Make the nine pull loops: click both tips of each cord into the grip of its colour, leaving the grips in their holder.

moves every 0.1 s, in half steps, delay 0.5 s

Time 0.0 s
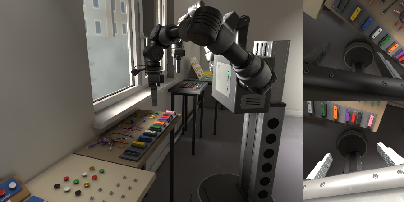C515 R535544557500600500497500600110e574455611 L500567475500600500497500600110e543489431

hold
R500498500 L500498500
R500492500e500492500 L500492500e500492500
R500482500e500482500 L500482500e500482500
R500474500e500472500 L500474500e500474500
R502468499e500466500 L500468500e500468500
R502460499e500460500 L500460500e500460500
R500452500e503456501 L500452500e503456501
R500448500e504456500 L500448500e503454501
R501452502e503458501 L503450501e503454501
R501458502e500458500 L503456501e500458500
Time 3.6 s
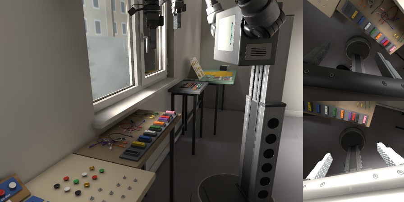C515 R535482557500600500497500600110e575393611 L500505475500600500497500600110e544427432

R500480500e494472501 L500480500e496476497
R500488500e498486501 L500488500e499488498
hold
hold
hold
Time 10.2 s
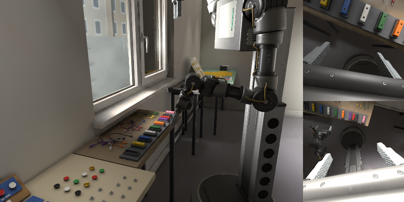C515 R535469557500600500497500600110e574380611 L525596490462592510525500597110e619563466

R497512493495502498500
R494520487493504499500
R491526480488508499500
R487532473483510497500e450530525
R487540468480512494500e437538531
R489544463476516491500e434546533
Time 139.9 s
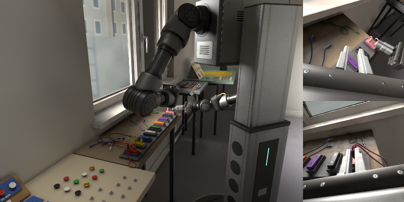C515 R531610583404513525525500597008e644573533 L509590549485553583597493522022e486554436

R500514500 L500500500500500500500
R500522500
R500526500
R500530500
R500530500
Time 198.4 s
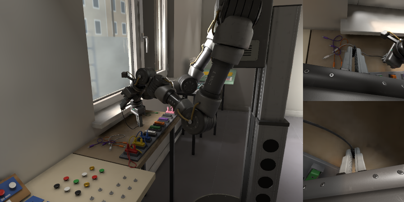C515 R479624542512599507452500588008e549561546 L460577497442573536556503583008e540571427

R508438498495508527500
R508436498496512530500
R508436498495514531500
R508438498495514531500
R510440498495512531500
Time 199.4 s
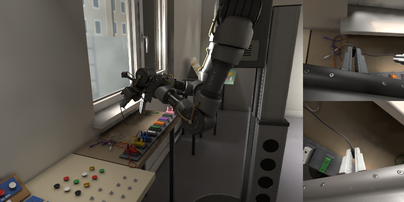C515 R481600542474597500466491594008e570570545 L460577497442573537556503583008e540571427

R542486467487506533500 L547516478504504505500
R540486464487504533500 L571526467507506506500
R541486465486504531500 L584532458508506507500
R542490472486502526500 L591534458508508507500e598506417
R534492473488502521500 L586530458507508506500
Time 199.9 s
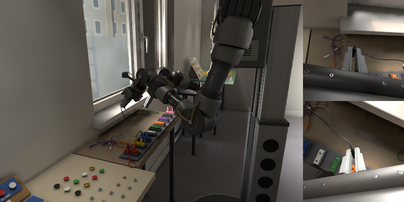C515 R490591536446584497478490597008e590574551 L462578496442573537556503583008e542571425

R517494485493502514500 L573526464507506506500
R506498495 L551520476506504504500
hold
L504504498
hold
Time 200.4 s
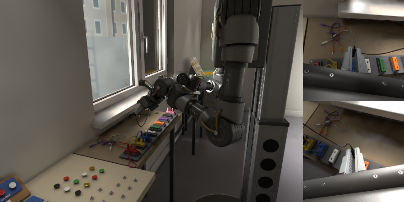C515 R500588528426566489483497599008e607572567 L483585486440566545561501579008e565574406

hold
R502498499 L500498500
hold
hold
hold
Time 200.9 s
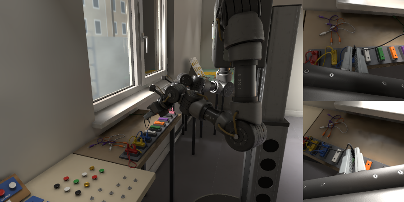C515 R501588528424564489484498599008e609572566 L490588483440564548562500578008e572572399

hold
B500500498
B500500491
B500500482
B500500472
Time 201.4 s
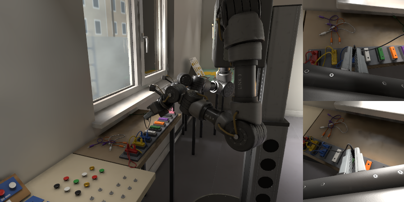C515 R501588528424565489484498599008e609572566 L490588483440564548562500578008e571572399

R501500502 L501500502500502500500 B500500464
B500500456
L501500502 B500500449
B500500442
R501500502 B500500436
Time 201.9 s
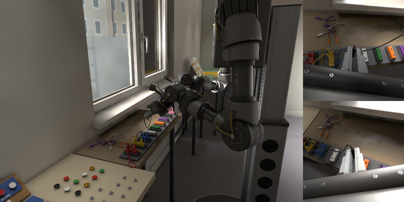C515 R503588532424565493488498599008e613572565 L490588488443564551566500575008e568572401

B500500432
B500500428
L500500500 B500500423
B500500420
R503500501 B500500420
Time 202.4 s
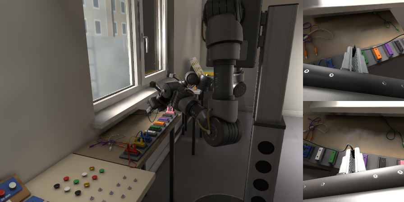C515 R516588551424565508509498600008e630572561 L495588510455564562581500559008e551572408

B500500419
B500500419
B500500422
B500500425
B500500427
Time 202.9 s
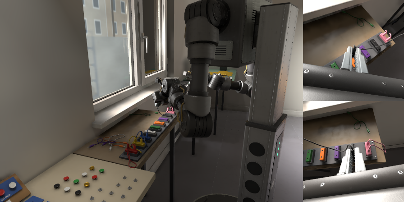C515 R541588572430565530537498593008e653572549 L508588540475564572594500533008e533572426

B500500433
B500500438
B500500444
R497500499 B500500451
B500500459
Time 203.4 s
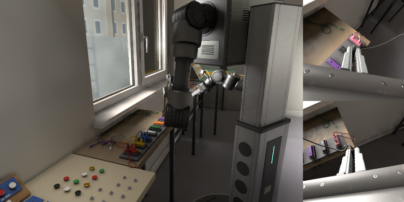C515 R571588585441565549563498578008e672572531 L530588564497564577600500504008e520572448

B500500467
B500500475
L497500499 B500500484
R498500501 B500500493
hold
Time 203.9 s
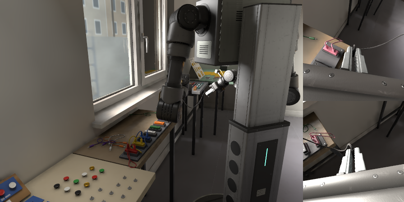C515 R593588589453564560577498563008e680572515 L549588576513564576599500484008e516572465

hold
hold
hold
hold
hold
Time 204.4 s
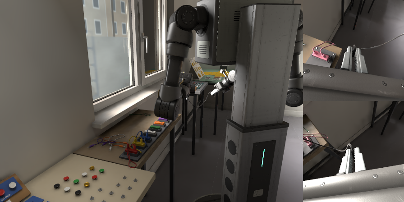C515 R599588589456565562581498559008e682572510 L554588579517564575598500478008e514572469

hold
hold
hold
R483502501504494503500 L493504499504496500500
R461506501505488506500 L481510498509488500500
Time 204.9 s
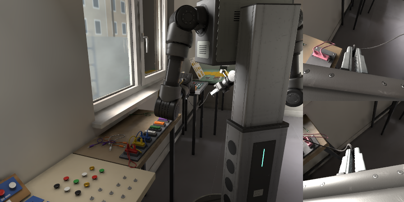C515 R599588589456565562581498559008e682572510 L554588579517564575598500479008e514572469

R434512500508480512500 L467516496515480504500
R415516498511472515500 L457520493519474507500
R402518499512468516500 L452524492520468506500
R395518498513468518500 L447526491522466505500
R393516497514468520500 L447526491523468507500
R393518497514470520500 L448524489522468505500
R402516499511474519500 L450524488520466506500
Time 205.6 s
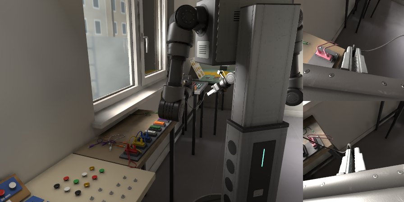C515 R589590590446559560574499567008e682572518 L549590578508558581599502488008e523572460

R420512498509478515500 L453522489520466506500
R451508499506484508500 L455522488521468503500
R478504499504492503500 L455522488521468503500
L454522486520468504500
L455522488520468504500
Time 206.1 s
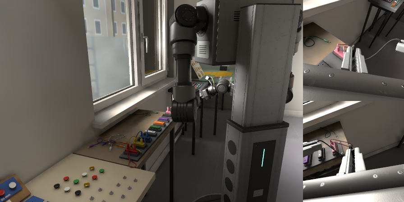C515 R561594590423541549553501585008e672572528 L535597576481541589598506518008e534570453

R500498500 L460522490517472503500
L466522489514476502500
L479520492509484500500
L492518497
L497518499
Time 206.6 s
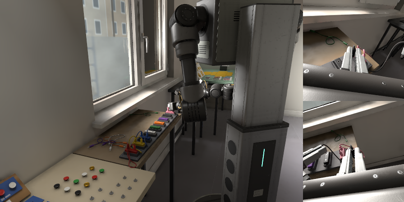C515 R552596589416535542545500589008e667572532 L523603573453523585588504548008e545570456

L500518500500500500500
L500514500
L500510500
L500510500
hold
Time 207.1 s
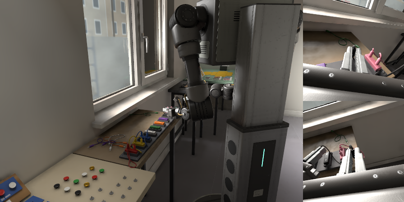C515 R552596589416535542545500589008e667572532 L517608571440514579580500560008e550571461

hold
hold
L500514500
L500522500
L500528500
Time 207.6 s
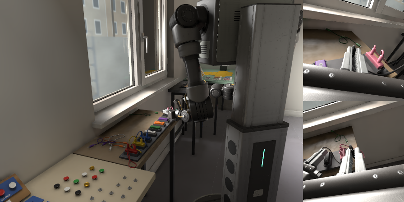C515 R552596589416534542545500589008e667572532 L517610571440513579580500561008e550571462

L500532500
L500526500
hold
hold
L501514502
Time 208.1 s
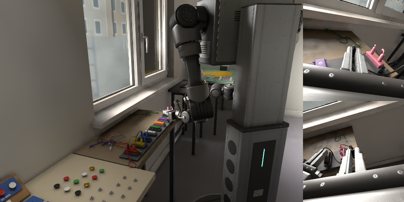C515 R552596589416534542545500589008e667572532 L517612571440512579579499561008e550571463

L500506500491502495514
R499500503 L500504500
hold
L500498500499500498500
hold
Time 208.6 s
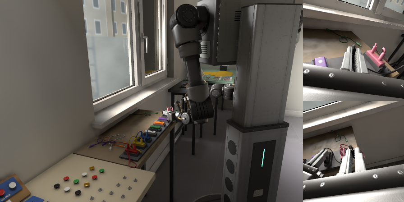C515 R552596589416534542545500589008e667572532 L517612571439511579579500561008e550571463

L507496490
R497502499 L512490483496500497500
R489504490503506501500 L517468479490500493500e501490464
R476508478506510504500 L513446476483500488500e496488453
R458512458510514507500 L495438469478504486500e487486444
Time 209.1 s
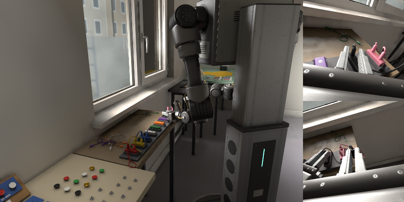C515 R552596589416534542545500589008e668572532 L517612571440514579580500560022e550571462

R441518444511512510500 L474442459477508484500e470484437
R429522434509502514500 L457456441478512486500
R426524431505490515500 L445468424481514487500
R426526442503488516500 L437476417485514487500
R430530453502488514500 L437476417489510485500
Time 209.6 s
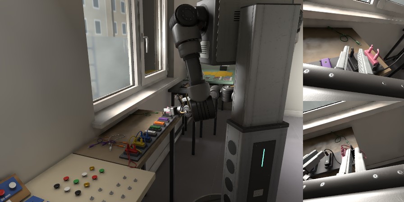C515 R547597585418530549550498586008e662574524 L519603565442527577580501560022e550569452

R449528471502492510500 L439478422491506486500
R469526486 L446480431494504487500
R489524496501500502500 L465486454496502491500
R497520499 L485492476497500495500
R503518501 L494498492
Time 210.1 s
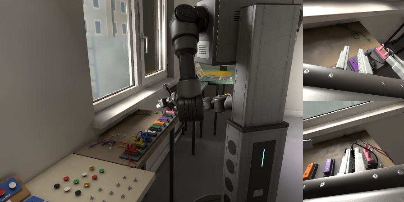C515 R528604569413516546546500589008e645574517 L505593545456547577586498550022e528559430

R501514502
R500508500
hold
hold
hold
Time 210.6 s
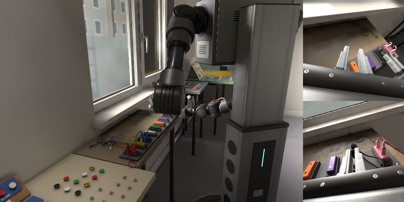C515 R524610567412513545546500589008e639572517 L497590534462553576587494549022e512549419

Re502500510
Re505500520
hold
R500506500e502498519
R500514500
R500522500
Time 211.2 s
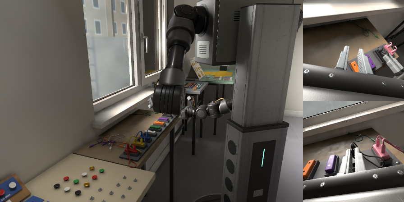C515 R524610567412513545545500589008e639572518 L497590534461553576587494549022e512549420

R500526500
R500526500
hold
R500524500
hold
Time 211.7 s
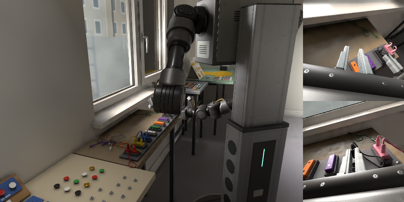C515 R524611567412512545545500589008e639572521 L497590534461553576587494549022e512549420

hold
R500514500
R500504500497500493514e511502508
R500502500
hold
hold
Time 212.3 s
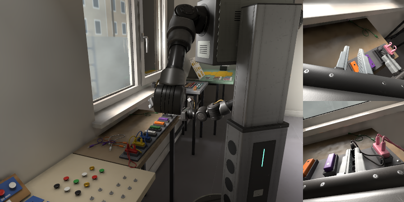C515 R524612567411510545546500589008e638572521 L497590534461553576587494549022e512549420

hold
hold
R503500501 L502500504
R512496497 L508502512496506502500
R520490491496500497500 L513502523494512505500
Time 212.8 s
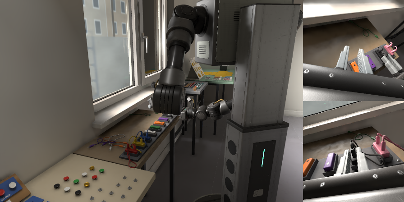C515 R524612567412513545546500589022e639572522 L497590534461553576587494549022e512549420

R524470489493500490500 L521504536487520510500
R524448491491500480500 L528508551482526513500
R531442505488504475500 L532508558481530516500
R544452524484508470500 L534508559481530516500
R564474543483514468500 L534508559479530516500
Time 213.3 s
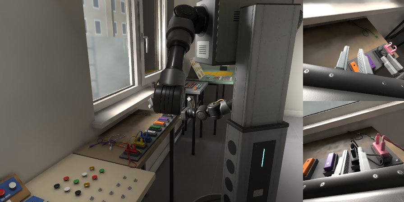C515 R525612567412514545546500589022e643573522 L498591536463554576588495546022e511550421

R581494555484518470500 L535508561479530516500
R588504561485520472500 L535508561480530518500e503538578
R589504562483520473500 L534508564480530518500e512538583
R585504560483522473500 L534508564482528517500e524536584
R585504560483522473500 L534508564482528517500e529534586
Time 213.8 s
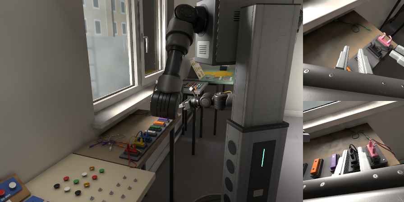C515 R535600569419537546549500587022e654574523 L505592550474562574596514523022e510560436

R586502557481524474500 L534508564482530517500e531528589
R586502557479524474500 L535508565482530517500
R585504555478524477500 L534508564482530517500
R583502554480524476500 L534508564482530517500e486506603
R581500550480526476500 L534508564483530517500e495500597
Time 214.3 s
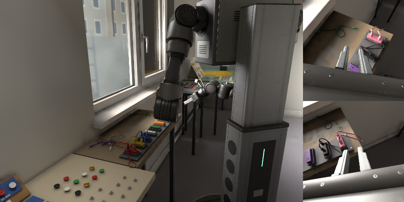C515 R558600584441563551564498577022e661573528 L514595567482571568595531492022e515570458

R582500552479526479500 L535508565483532515500
R584502551479526479500 L538506566483532515500
R579500547479524479500 L538506566482532513500
R568498541481522482500 L537506569484532512500
R550500532485516487500 L538508568484532512500
